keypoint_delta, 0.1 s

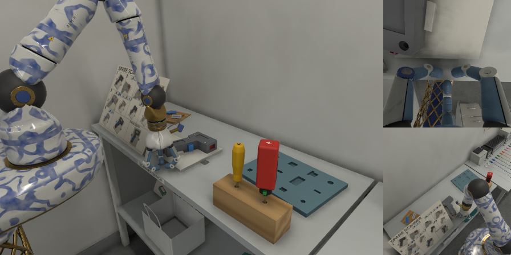R -122 491 762, 1 100 3, 20 2 -98, 20, tips 0 -18 133, 15 9 133, -16 10 132. Base. Camera 1303, -2 42 91, 100 5 0

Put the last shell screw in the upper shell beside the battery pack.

R493492506498501503496500493t500500500i501501500m500500500 B500500500
